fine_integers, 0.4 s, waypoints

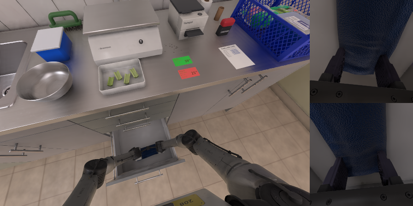R 264 -72 213, 0 0 -100, 100 0 0, 55. L 262 120 213, 0 0 -100, -100 0 0, 56. Base. Head -15 64. Camera 220 -16 1265, 42 -11 -90, -26 -97 0
26424,-7190,21276,-22245,-22179,-22,5507,26181,11968,21296,22191,-22199,18,5616,0,0,0,-2611,11161

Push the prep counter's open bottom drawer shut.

26424,-7190,22276,-22318,-22147,16,5591,26181,11968,22296,22310,-22103,18,5617,0,1,0,-2603,11159
